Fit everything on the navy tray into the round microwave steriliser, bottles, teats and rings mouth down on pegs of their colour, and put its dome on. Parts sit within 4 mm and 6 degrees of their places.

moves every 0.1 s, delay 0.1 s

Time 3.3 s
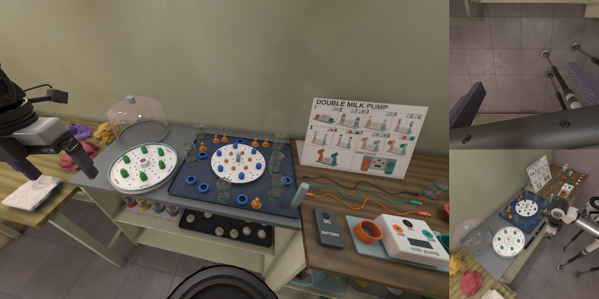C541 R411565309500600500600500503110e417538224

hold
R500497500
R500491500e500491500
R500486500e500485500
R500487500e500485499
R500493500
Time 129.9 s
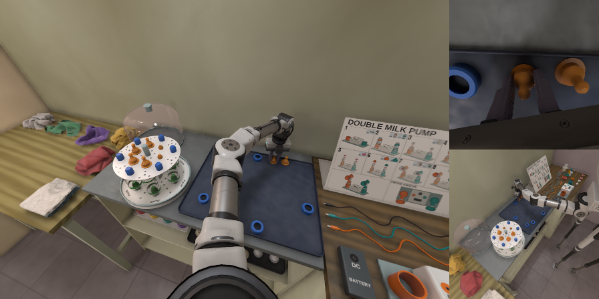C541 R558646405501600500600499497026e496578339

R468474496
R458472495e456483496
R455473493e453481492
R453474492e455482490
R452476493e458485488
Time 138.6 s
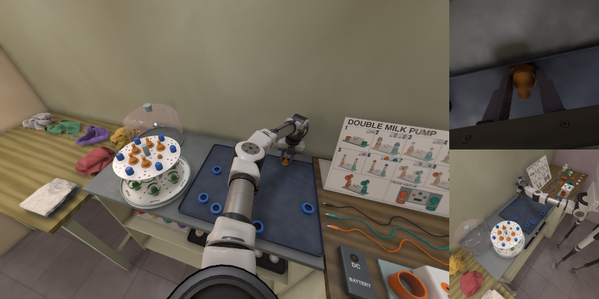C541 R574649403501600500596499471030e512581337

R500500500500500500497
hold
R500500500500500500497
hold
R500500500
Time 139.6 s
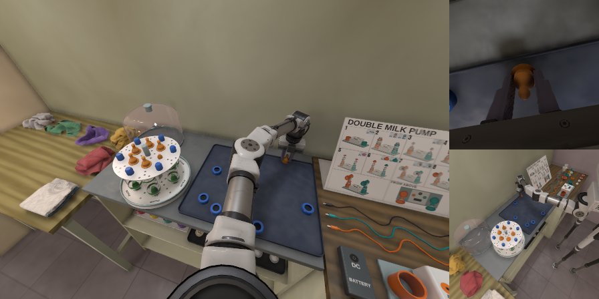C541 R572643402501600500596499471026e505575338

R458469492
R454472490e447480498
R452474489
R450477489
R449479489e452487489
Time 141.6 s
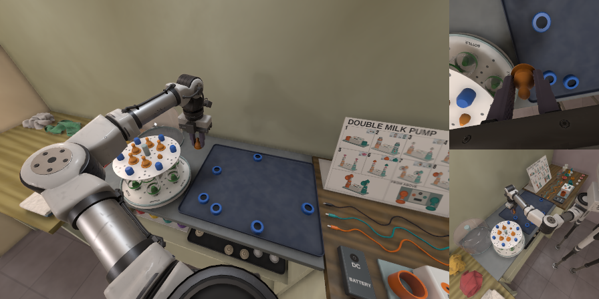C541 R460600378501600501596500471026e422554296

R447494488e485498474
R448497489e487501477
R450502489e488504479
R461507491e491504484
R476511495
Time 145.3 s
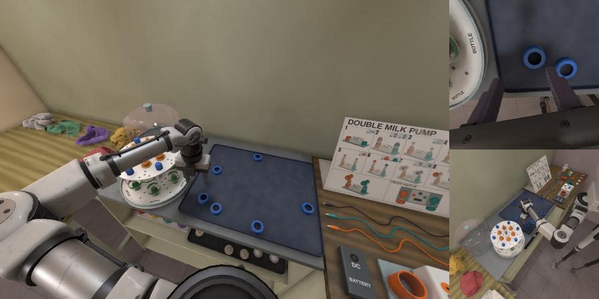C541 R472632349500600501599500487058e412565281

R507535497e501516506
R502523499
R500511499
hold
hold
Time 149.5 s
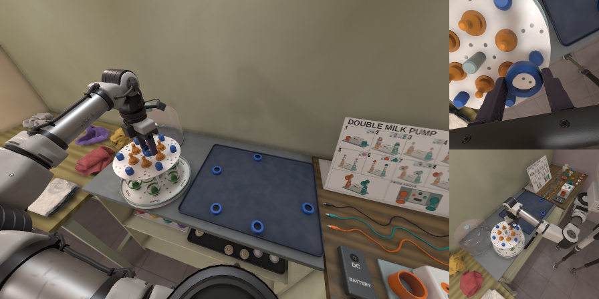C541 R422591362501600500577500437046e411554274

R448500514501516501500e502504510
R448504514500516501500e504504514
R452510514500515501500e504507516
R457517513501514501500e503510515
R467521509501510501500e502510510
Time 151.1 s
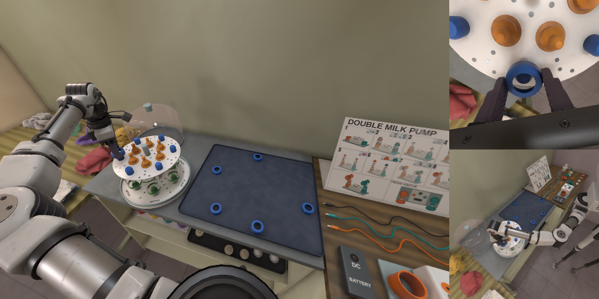C541 R393607369500600500555500416046e412563282

R500511500500500500510
R500505500500500500508
R500501500
hold
hold
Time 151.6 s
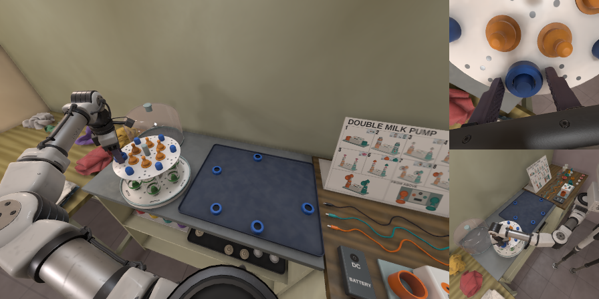C541 R393610369500600500555500416056e412565282

hold
hold
hold
R500492500
R501482500
R505469501500499500500e504483503
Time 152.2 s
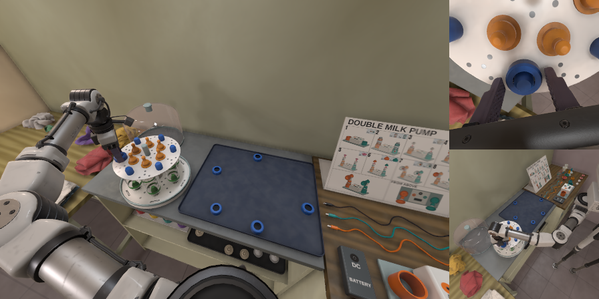C541 R393605369500600500555500416054e412563282

R513461502500498500500e506476503
R527462505500496500500
R539470508500494500503
R547481509500493500500
R552491510500492500500e505493506
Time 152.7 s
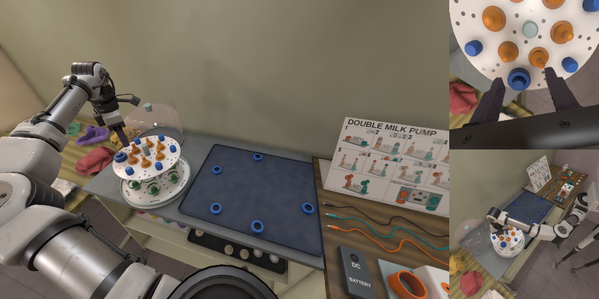C541 R412589373500600501563501422054e415554285

R553499510500491500500e505496508
R553505510500491499500e506498511
R552510510500492499500e506502512
R552513510500492500500e507503514
R551517509500492500500e508505517
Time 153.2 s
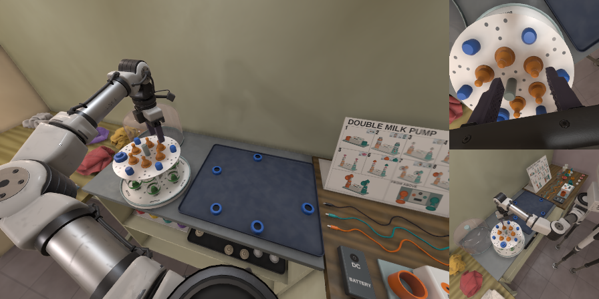C541 R441593378499600501575501434057e419553291

R550520509500492499500e509507518
R549523510500492499500e510508519
R547525509500492500500e511509520
R545528508500493500500e512511521
R543531508500493499500e513512521
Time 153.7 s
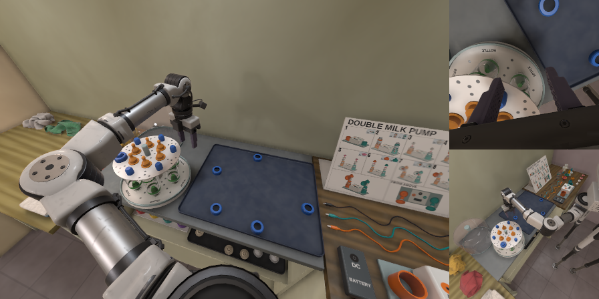C541 R464605383500600501583501444057e424558302

R541535508500494499500
R538538507500494500500
R533542506500495500500
R528545505500496500500e511519514
R519547504500497500500e509519511
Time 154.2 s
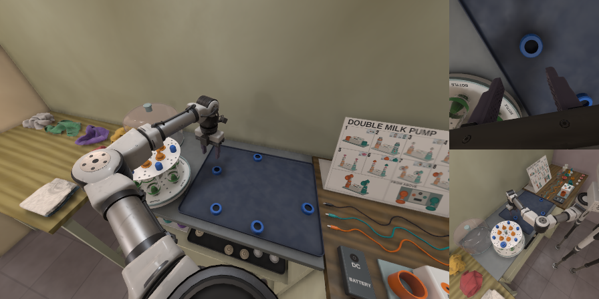C541 R483627386500600500588500453057e431568312

R511544502501498500500
R504534501
R501523500
R500511500
hold
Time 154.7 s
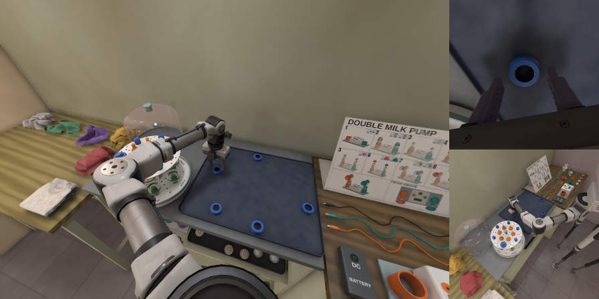C541 R486643387500600501589500455057e433576314

hold
R500506499
R500513499500500500495
R500515499
R500513500500500500495e502504502
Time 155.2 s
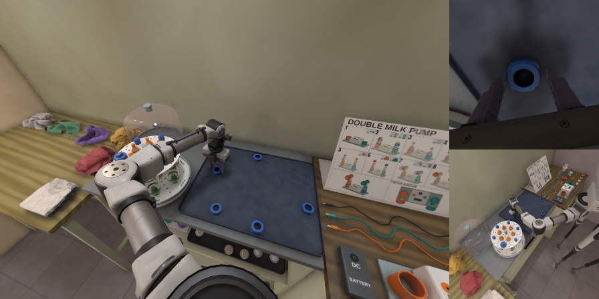C541 R486648387500600501589500455052e433579314

R500508501
R500503500500500500495
hold
R500500500500500500495
R500500500500500500495
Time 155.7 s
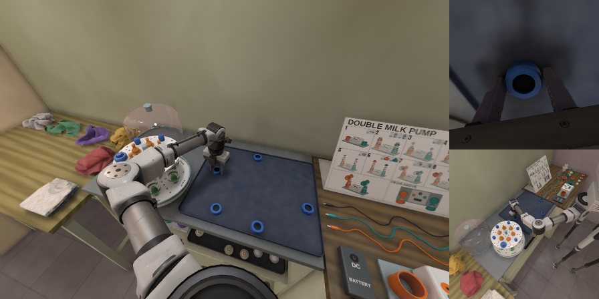C541 R486650387500600501589500455047e433579314

R500500500500500500495
R500500500500500500495
hold
R500500500500500500495
R500500500500500500504
R500498500
R500492500
R499483500
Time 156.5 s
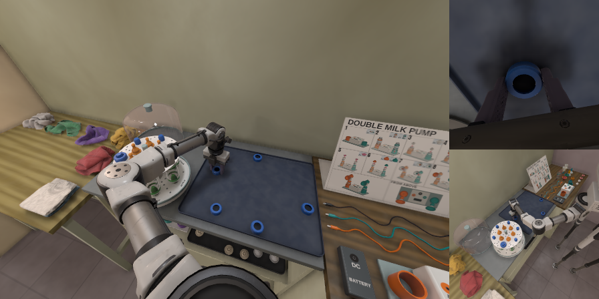C541 R486648387500600501589500455045e433579314

R497470500500499500500
R494459501500498500500e497479497
R488453501499496500500e496475495
R481451501499495500500e495474493
R475453502500493500500e493477490
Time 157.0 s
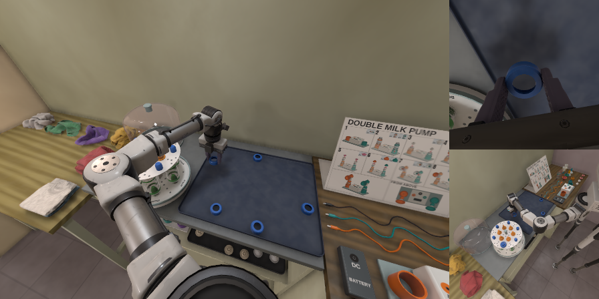C541 R481627387500600500591500459045e431568312

R471456503500492500500e494478490
R466460503500490500500e493480488
R462464503500489500500e493481487
R458468503500488500500
R456471504500487500500
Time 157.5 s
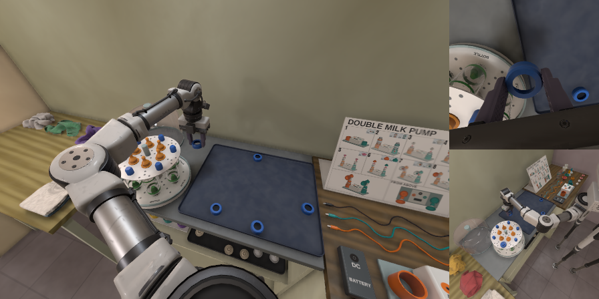C541 R462605389500600501597500478045e427557305

R453475504500486500500
R451478504500486500500e498488494
R450482504500486501500
R449486504500485501500
R448490504500484500500
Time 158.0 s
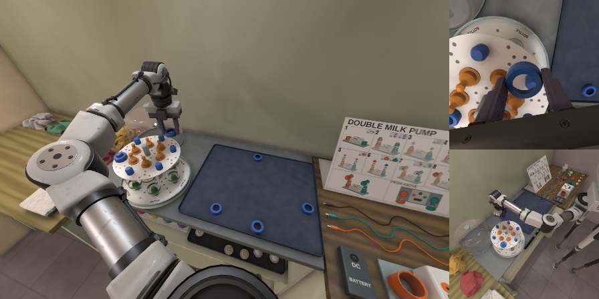C541 R435594391500600501600500504045e426553302

R448493504500485500500e504496504
R448498504500485501500
R448502505500485501500
R452511505500486501500
R460518504500488501500
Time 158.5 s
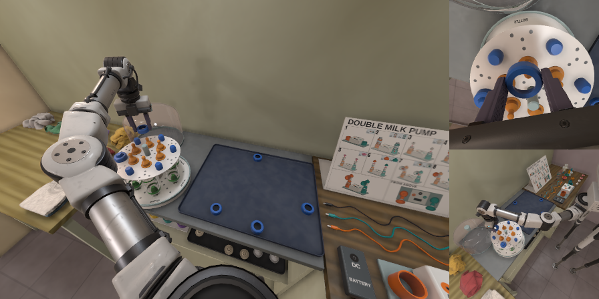C541 R405595393501600500594499534045e430554307

R475520502500493501500
R489517501501497501500
R496510501
hold
hold
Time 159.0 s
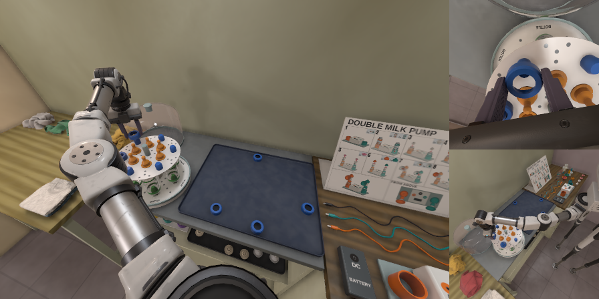C541 R400601393500600501592500539045e431558309

hold
hold
R500506501
R500513502
R500518502
R500518501e497504499
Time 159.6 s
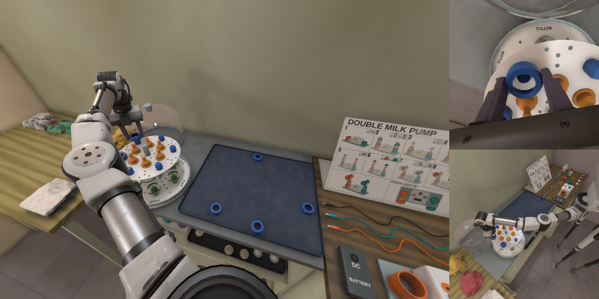C541 R400606394500600501592500539045e430561309

R500514500e497502499
R500509500500500500510
R500505500
hold
hold
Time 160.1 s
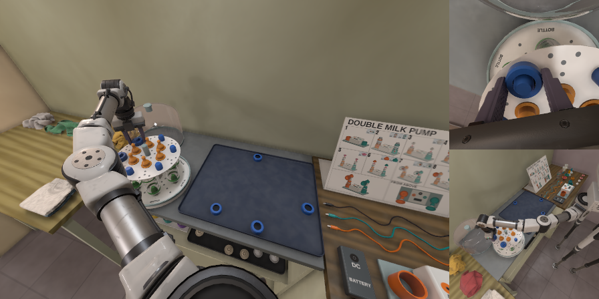C541 R400610394500600501592500539055e429562309

hold
hold
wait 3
R500492500
R501482499
R506469496
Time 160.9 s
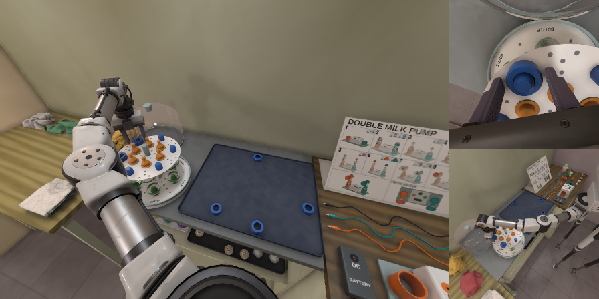C541 R400607394500600501592500539055e430560309

R512459492500501500500
R523460485500503500500
R533469478500504500500e481480469
R540482472499504499500e479485464
R545493469499505499503e480491465
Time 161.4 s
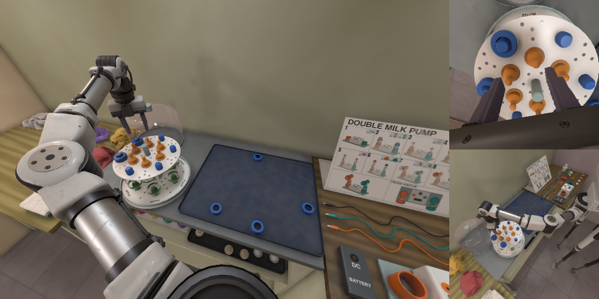C541 R414589385500600501594500534055e423550296

R547503469500505499500e482497468
R546510469500505499500e485500472
R545515470499505499500e488503477
R545519471499506499500e490505481
R545522471500505499500
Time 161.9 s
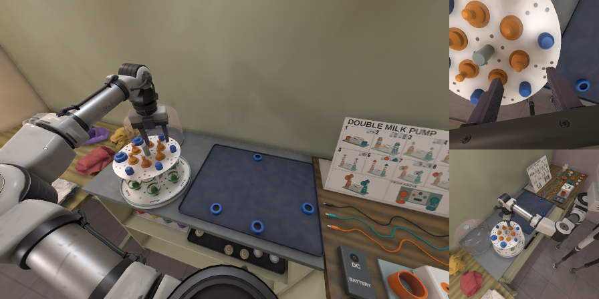C541 R441595367499600501597501523058e415550282

R544524472500505499500
R542526472499505499500
R541528473499505499500e495509494
R540530474500505499500e497507497
R540531474500504499500
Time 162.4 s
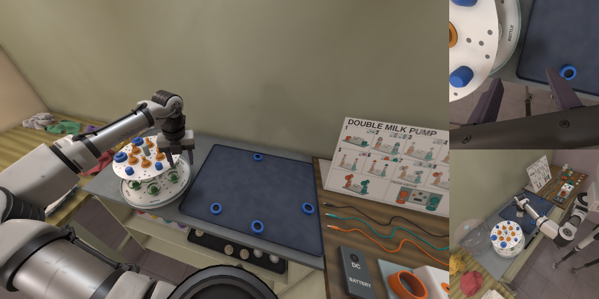C541 R461609353499600501599500515058e412555277

R538533475499504499500
R536535476499504500500
R535537477500504500500e501514510
R533539478500504500500e502514512
R527541482500503499500e503518513
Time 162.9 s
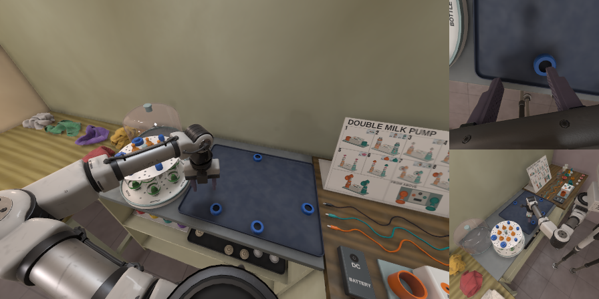C541 R481629340499600501600501508058e412562282

R521540486500503499500e503519512
R513532491
R506522496
R502511499
hold
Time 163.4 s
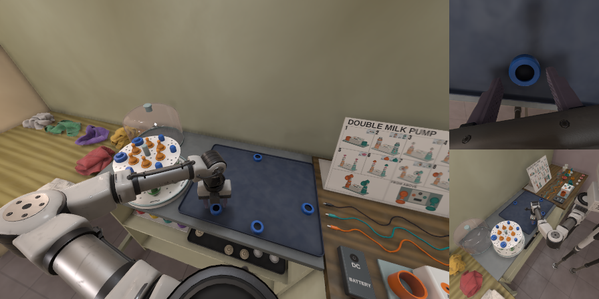C541 R487644336500600501600500506058e413570286

hold
hold
R500506500
R501512500500500500495
R501515500
R500514500500500500495
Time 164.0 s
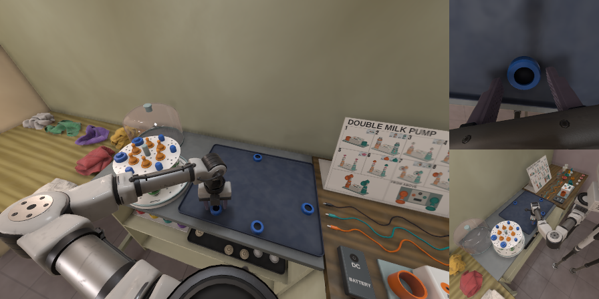C541 R487648336500600501600500506058e413572286

R500509500
hold
hold
hold
R500499500500500500495
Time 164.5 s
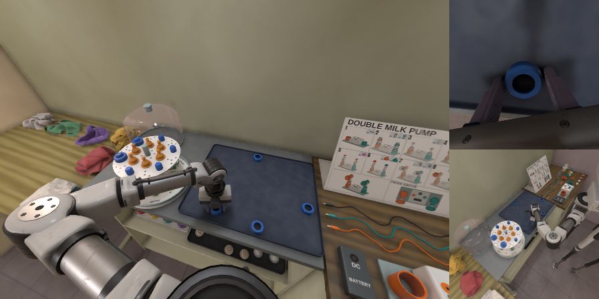C541 R487650336500600501600500506053e413574287

hold
R500500500500500500495
hold
R500500500500500500495
hold
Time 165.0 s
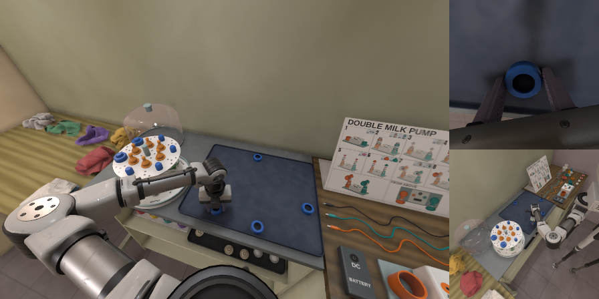C541 R487650336500600501600500506046e413574287

R500500500500500500495
hold
R500500500500500500495
R500500500500500500504
hold
R500499500
R500493500
R499484500e499488498
R496471501e498481494
R492461502e498477490
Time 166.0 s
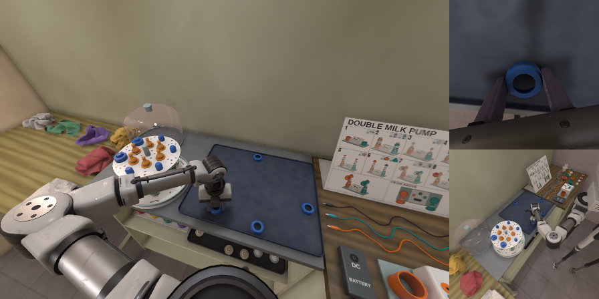C541 R487643336500600501600500506046e413569285

R485456502
R479454504
R472456506
R467460506
R462465507e495486475
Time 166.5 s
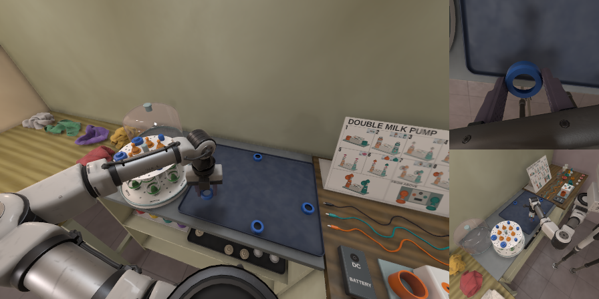C541 R474619339500600501600500506046e410558274

R459468508e496487477
R457472509e497491480
R455476509e498494482
R454479509e498496484
R452481510e498498488
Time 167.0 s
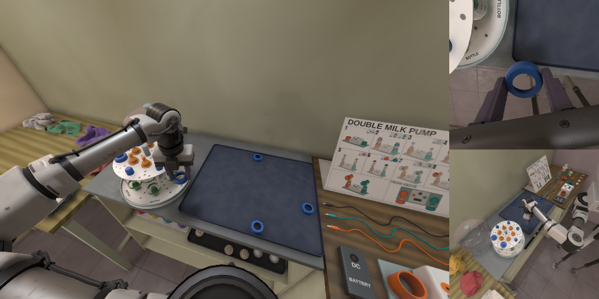C541 R451604343500600500600500505046e409554263

R451484510e499498491
R450487510e499500493
R450491510e500500498
R450494510e500500501
R452500509e499504501
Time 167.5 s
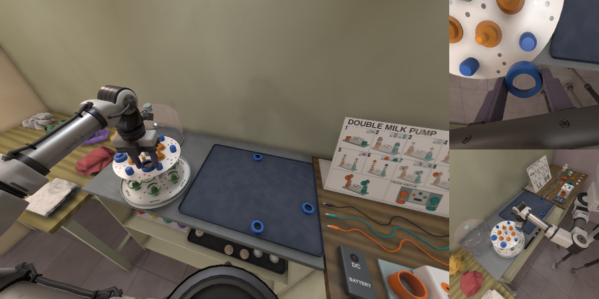C541 R423597349500600500600500506046e408554260

R458505508e499506504
R471510506e499506503
R484511504
R494507502
hold
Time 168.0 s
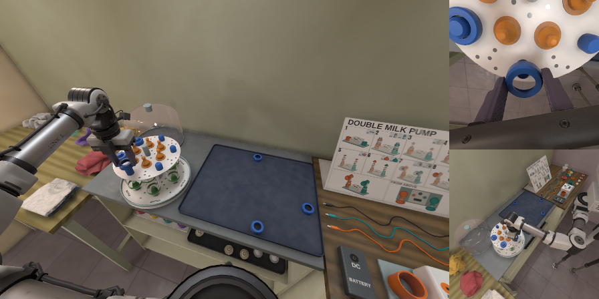C541 R410601351500600501600500506046e408558262

hold
hold
R501506499
R502512499
R501516499
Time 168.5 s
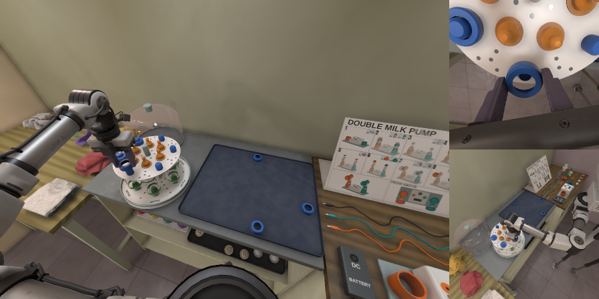C541 R410604351500600501600500505046e407559261

R500516500
R500514500
R500510500500500500510
R500505500500500500509
hold
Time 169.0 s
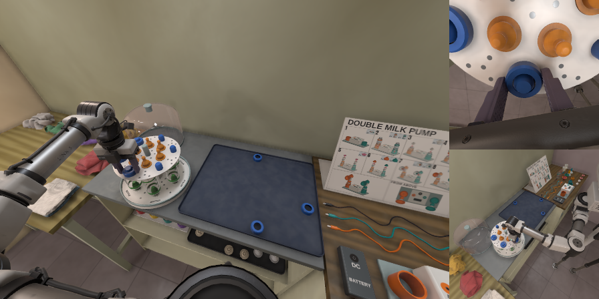C541 R410610351500600501600500506047e407563261

hold
hold
hold
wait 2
R500492500e501494499
R502483499e502488500
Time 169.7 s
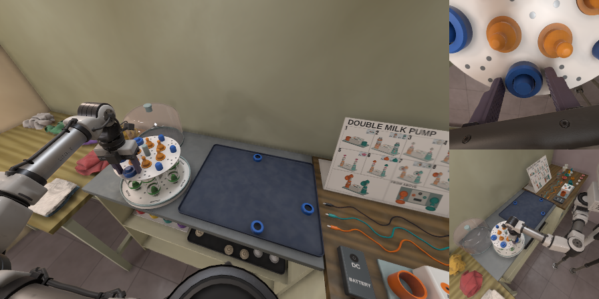C541 R410609351500600501600500506055e407562261

R512476496500501500500e502487497
R524475493e502487496
R537485489500502500500e501491494
R547499487500502500500e500496494
R551509486500502500500e500499496
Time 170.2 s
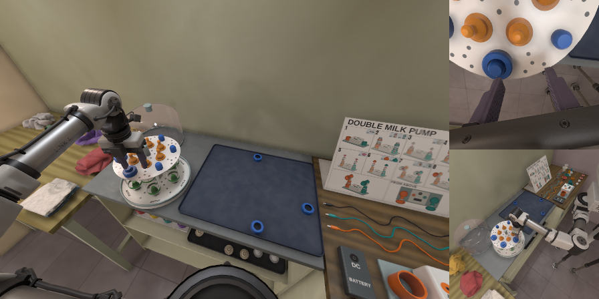C541 R425601347499600501600501503055e408556258

R552512486499502500500e500501501
R552514485499502499500e500503504
R552516486500503499500e500503506
R551518486e500504509
R550518486500502500503e501504514
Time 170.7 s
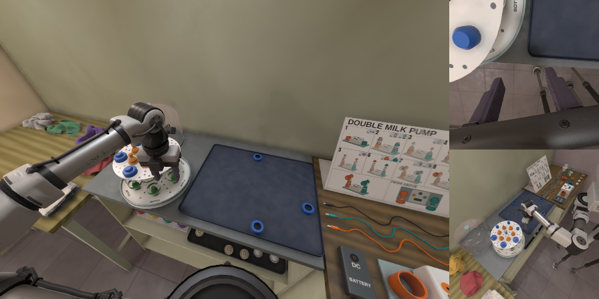C541 R454609339499600501600501499055e408557261

R549518486500502500500e502503517
R550519486500503499500e504503522
R550520486e506503527
R549520486500502499500e508502530
R549521486500502500500e510503535
